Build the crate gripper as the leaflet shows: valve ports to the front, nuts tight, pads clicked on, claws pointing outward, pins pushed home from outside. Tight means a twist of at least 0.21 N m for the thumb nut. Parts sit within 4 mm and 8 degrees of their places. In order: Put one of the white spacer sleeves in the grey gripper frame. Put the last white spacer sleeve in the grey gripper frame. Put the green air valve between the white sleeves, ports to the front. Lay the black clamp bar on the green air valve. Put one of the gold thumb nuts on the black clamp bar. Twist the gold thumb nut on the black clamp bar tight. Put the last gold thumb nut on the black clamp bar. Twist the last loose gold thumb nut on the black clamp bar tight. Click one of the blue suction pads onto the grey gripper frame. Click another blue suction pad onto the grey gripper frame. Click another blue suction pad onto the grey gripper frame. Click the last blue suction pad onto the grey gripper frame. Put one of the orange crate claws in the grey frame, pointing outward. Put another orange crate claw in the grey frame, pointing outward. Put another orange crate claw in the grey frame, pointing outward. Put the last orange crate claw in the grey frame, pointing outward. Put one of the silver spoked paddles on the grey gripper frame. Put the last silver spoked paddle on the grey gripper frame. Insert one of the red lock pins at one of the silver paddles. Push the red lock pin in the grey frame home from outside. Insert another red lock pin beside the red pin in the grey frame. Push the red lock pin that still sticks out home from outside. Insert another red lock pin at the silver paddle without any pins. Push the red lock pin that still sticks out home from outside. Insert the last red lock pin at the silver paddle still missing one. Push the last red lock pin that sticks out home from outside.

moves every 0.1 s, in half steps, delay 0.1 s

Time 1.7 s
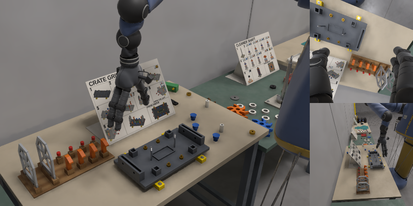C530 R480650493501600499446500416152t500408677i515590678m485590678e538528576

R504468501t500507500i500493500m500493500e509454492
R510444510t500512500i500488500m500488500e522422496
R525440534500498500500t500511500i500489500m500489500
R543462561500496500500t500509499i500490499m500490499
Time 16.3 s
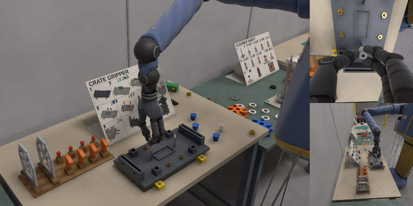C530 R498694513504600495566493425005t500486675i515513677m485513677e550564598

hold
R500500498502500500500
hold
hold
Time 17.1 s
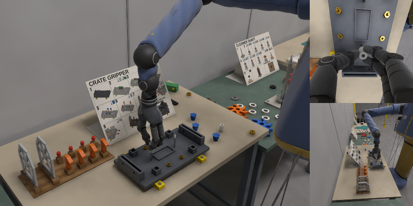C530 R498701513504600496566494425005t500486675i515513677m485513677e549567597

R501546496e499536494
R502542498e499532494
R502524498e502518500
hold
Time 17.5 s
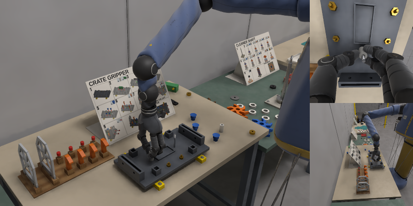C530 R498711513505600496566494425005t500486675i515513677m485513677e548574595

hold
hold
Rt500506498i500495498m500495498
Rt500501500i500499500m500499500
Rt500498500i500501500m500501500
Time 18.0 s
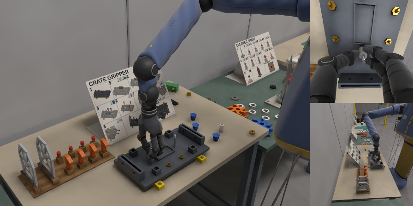C530 R498711513504600495566494425005t500486675i515513677m485513677e548575595

Rt500497500i500503500m500503500
Rt500496500i500504500m500504500
Rt500492500i500509500m500509500
Ri500508500
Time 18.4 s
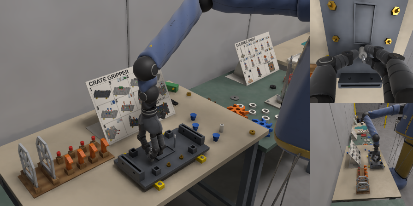C530 R498711513504600495566494425011t500482675i515516678m485516677e548575595

Rt500494501
hold
Rm500501501
hold
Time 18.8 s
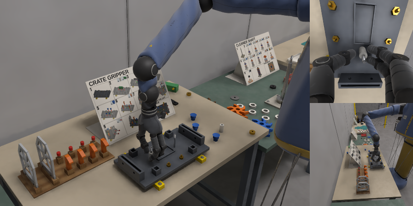C530 R498711513504600495566494425027t500474676i515524678m485524678e548575595

hold
R502472498t500496500i500504500m500504500
R502446498
R504426499t500496500
R513420505m500502500
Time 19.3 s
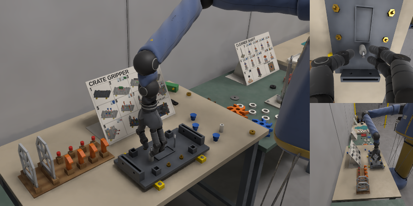C530 R498703513504600495566494425033t500471676i515527678m485527678e549571597

R538422527
R565434550e556448562
R589464567502500500500e571466575
R600492578e584486579
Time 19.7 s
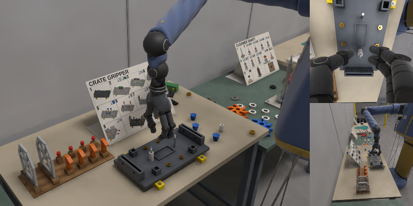C530 R507688521503600496566495425036t500470676i515528678m485528678e556560605

R604510579502500500500e592500579
R604512579e600504578
R604510577e605502574
R601508575502498500500e608502570
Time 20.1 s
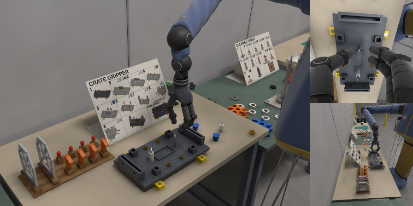C530 R530690538502600497566496425036t500470676i515528678m485528678e575559621

R602508577e616504566
R604510577502500500500e625506562
R606510578502500500500e632504559
R602506577e637500552
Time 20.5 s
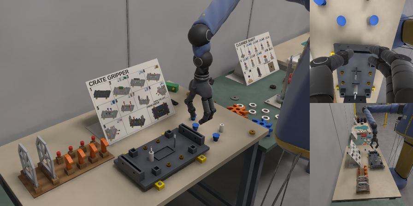C530 R552693555502600497567497426036t500470676i515528678m485528678e600559635

R602510577502500500500e644500544
R599518576
R585540566502500502500
R570566553
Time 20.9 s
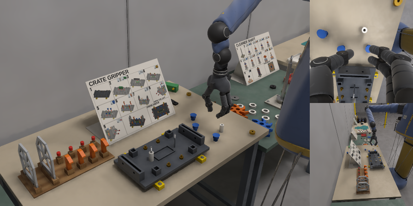C530 R573696571501600498567498426036t500470676i515528678m485528678e630559645

R541570530
R517560513e535556499
R504534501502500500500e524546499
hold
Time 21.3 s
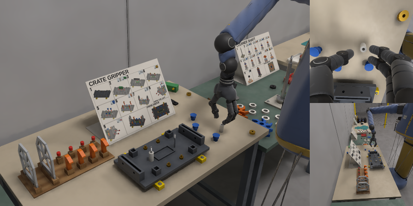C530 R581710577501600498567498426036t500470676i515528678m485528678e644569646

R501496496
hold
hold
hold
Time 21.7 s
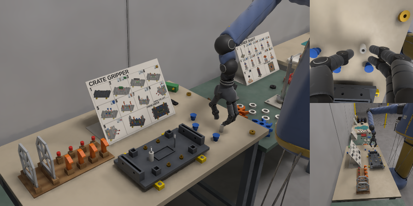C530 R581711577501600499567499426036t500470676i515528678m485528678e645572646

R502514498
R503530495
R503538495
R500534498
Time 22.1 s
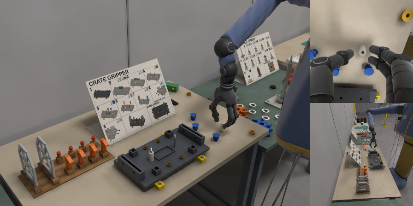C530 R581715577501600499567498426036t500470676i515528678m485528678e645574646

R502520498
hold
hold
Rt500504500i500497500m500495500
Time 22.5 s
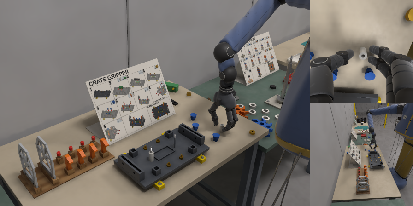C530 R581719577501600499567499426036t500470676i515528678m485528678e644577645

Rt500512500i500489500m500488500
Rm500488500
Rt500511500i500489500m500489500
Rt500505500i500496500
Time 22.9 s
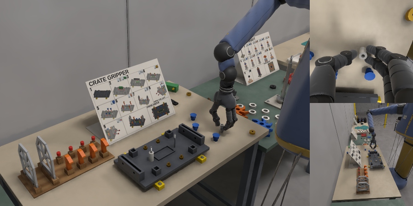C530 R581719577501600499567499426016t500480677i515519678m485518678e644577645

Rt500504500i500496500
Rt500507497i500496498m500494497
Rt500512495i500491497m500490496
Rt500509495i500493497m500492496
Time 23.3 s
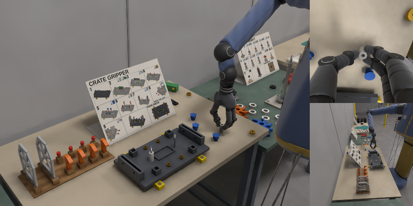C530 R581719577501600499567499426007t500485676i515515677m485514678e644577645

Rt500508497i500494498m500493497
R499494496
R499488496m500493498
R500482498
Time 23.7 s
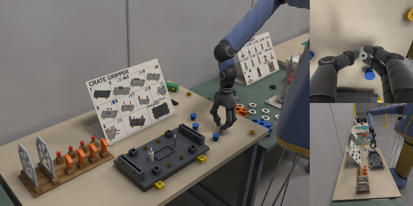C530 R581719577501600499567499426006t500485676i515514677m485513678e644577645

R502478498
R502472498e509482502
R501472496t500507498i500495499e507478505
R499474496t500506498i500496499m500494498e507484503
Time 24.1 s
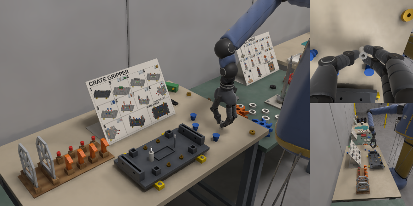C530 R581714577500600499567499426006t500485676i515514677m485514678e645575646

R500484498
Rt500505498m500495498
Ri500497499
Rt500504498
Rm500496498
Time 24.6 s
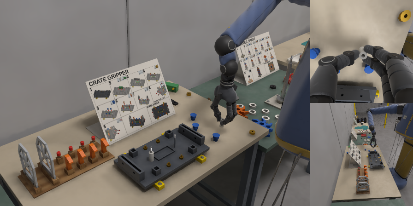C530 R581712577501600499567499426007t500485676i515515678m485514678e645572646

hold
R499482494m500496499
R496454493t500505498
R482428483t500506498i500496499m500495499
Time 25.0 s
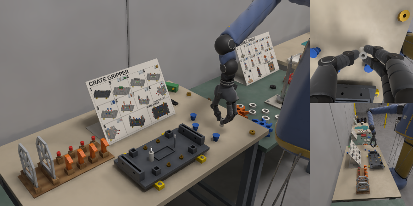C530 R581709577501600499567499426007t500485676i515515678m485514678e645572646

R459414468m500494498
R434420448500500498500t500507497i500495498e414456491
R413438434499500496500m500493497e380462484
R404454428499500496500t500508497i500494498
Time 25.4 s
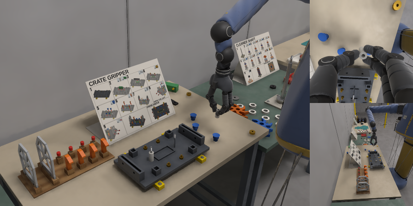C530 R571693569500600499567499426006t500485676i515515678m485514678e636564646

R401460426t500504499i500497499m500495498
R403462426500502498500
R403462424e380476453
R403462424498500498500t500505498e390474451
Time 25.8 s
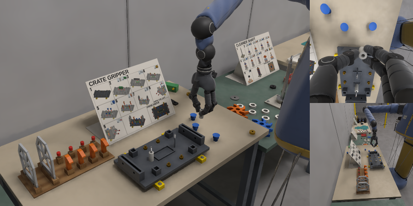C530 R549685555503600498566497425007t500484676i515514678m485513678e607560638

R403462424e397476448
R407482427m500496499
R415514434500500498500
R439542451
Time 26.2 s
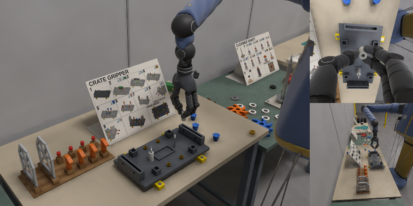C530 R529681540504600497566495425007t500485676i515514678m485514678e583555626

R466552474m500495498
R490544490t500506498i500496499
R502520498
hold
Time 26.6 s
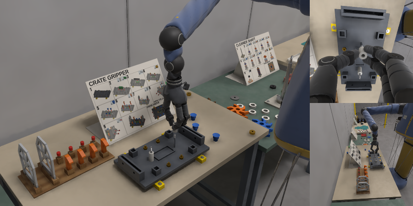C530 R522690535505600497566494425007t500485676i515515678m485513678e572563619

Rt500503499i500498499m500496499
hold
Rm500497499
R502500498
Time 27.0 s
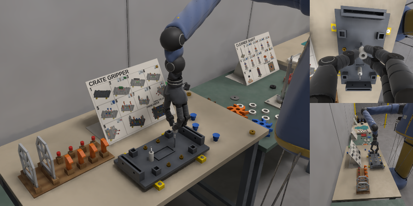C530 R522690535505600497566495425007t500485676i515515678m485514679e573563620

R501508496498502502500
R503514495t500503499
R503514495
R500510498
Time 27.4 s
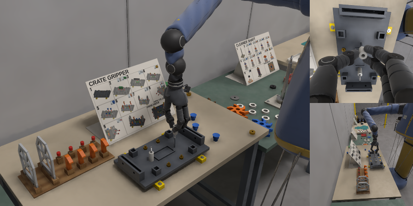C530 R522693535504600496566495425007t500485676i515515678m485514679e573565620

R499510496
R501508496
hold
R502500498
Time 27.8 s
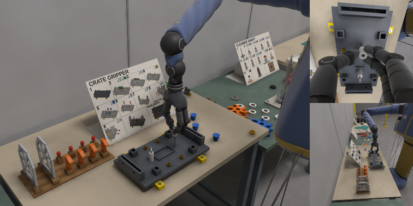C530 R522695534504600496566495425007t500484676i515515678m485514679e573567620

hold
R502498498
R502500498
R502518498e500508500
R501536496
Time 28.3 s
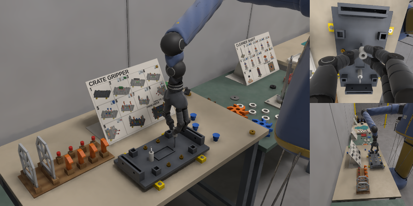C530 R522696535503600496566495425007t500484676i515515678m485514679e573567620

R499546496
R500546498
R502546498
R503540495
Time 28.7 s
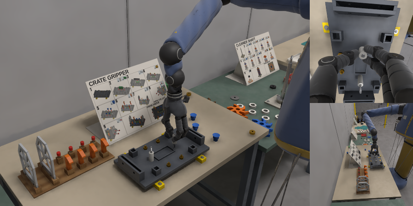C530 R522706535504600496566495425007t500484677i515515678m485514678e572573619

R501524496
hold
hold
hold
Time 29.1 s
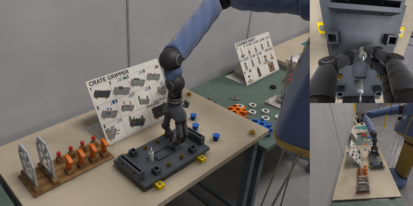C530 R523711535504600496566495425007t500484677i515515678m485514678e572577618

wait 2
Rt500502499i500499499m500498499
Rt500499500i500499500m500499500
Rt500498500i500502500m500502500
R500498498t500497500i500503500m500503500
R500498498t500496500i500505500m500505500
Rt500493500i500508500m500510500
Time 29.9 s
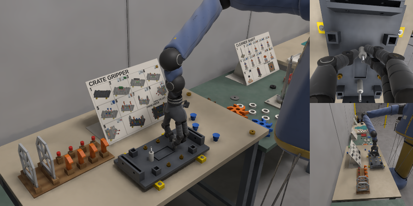C530 R523711534503600496566495425011t500482677i515516678m485515678e572577618

Rt500493500
hold
hold
hold
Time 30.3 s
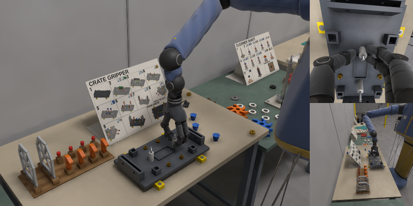C530 R522711534503600496566495425026t500475677i515523678m485524678e572577618

hold
hold
R502474498t500492500i500509501m500508500
R502448498t500485500i500516501m500515500e504462507
R500430500500498500500
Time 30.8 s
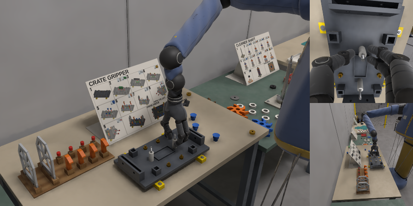C530 R523707535503600496566495425035t500470677i515527678m485528679e572576618

R501424506500496498500i500509500
R510418531500486498500
R519420561502476500500
R527442590502466500500e573444548
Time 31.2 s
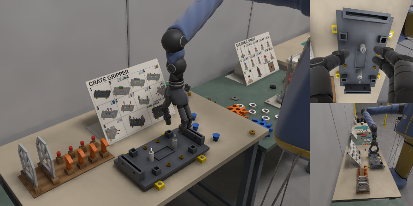C530 R524691539504600496571495430057t500459677i515539678m485539679e576564622

R532470608500458500500e588460551
R533486614500454500500e592472549
R534490616502454500500e593476546
R532492616502454500500e587478537
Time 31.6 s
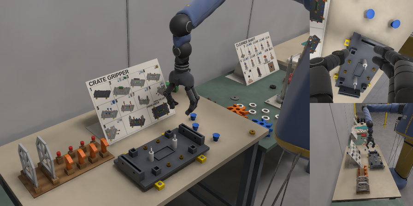C530 R531685563504600497589495455058t500459677i515539678m485540679e594554632

R530490616502454500500e589478535
R528490617502454500500e584482530
R524490620502454502500e583484526
R518490619502452502500e569484519
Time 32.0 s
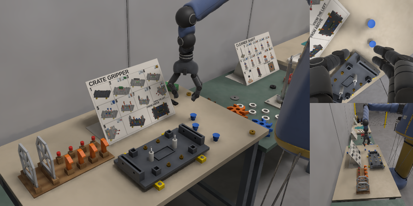C530 R537684588504600499599496487058t500459677i515539678m485540679e612550640

R512490620502452500500
R502488620502452500500
R496490619502452502500
R490490619502452502500e523488503
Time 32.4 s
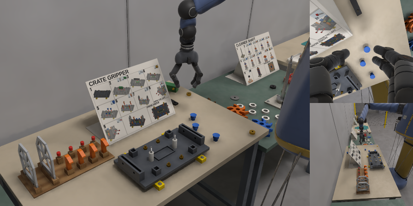C530 R539682615503600500597497523058t500459677i515539678m485540679e626546643

R486490619502452502500e513488502
R479488617502454502500e498490498
R475488617502454502500e494506499
R471490616500454502500e485520499
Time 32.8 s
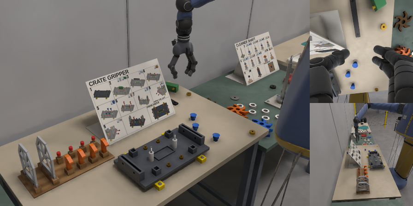C530 R536681641502600501584498555058t500459677i515539678m485540679e630543644

R470494614500454500500e471520496
R470508612502454502500e453516491
R469526608502456502500
R474554593502464502500
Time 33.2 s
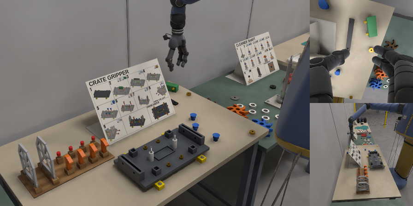C530 R529682666501600500560499580058t500459677i515539678m485540679e625545643

R480580573502470502500
R487598548502480502500
R493600526504488501500
R497584507
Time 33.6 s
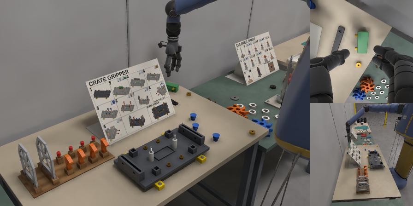C530 R526700681501600499544500590058t500459677i515539678m485540679e612555640

R499560496
R501530494
hold
hold
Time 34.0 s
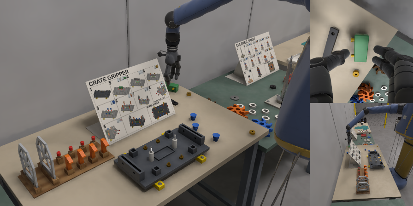C530 R525711682501600501543499590058t500459677i515539678m485540679e608564639

hold
hold
hold
R502514498
R502532498
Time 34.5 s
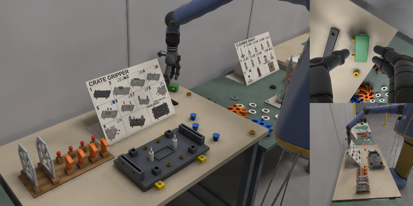C530 R525711682501600501543498590058t500459677i515539678m485540679e608564639

R500542498
R499536496
R501518496
R504504497
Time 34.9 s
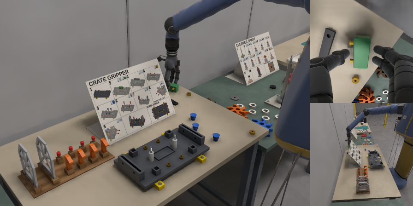C530 R525719682501600501543499590058t500459677i515539678m485540679e605570637

hold
hold
hold
hold
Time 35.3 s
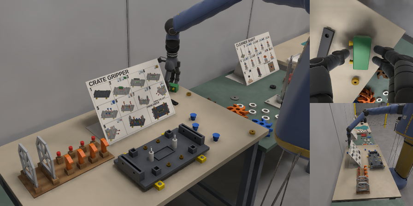C530 R525720682501600501543498590058t500459677i515539678m485540679e606570637

Rt500509500i500491500m500491500
Rt500503499i500498499m500497499
Rt500511498i500491498m500491498
Rt500505500i500494500m500494500
Ri500496500m500496500
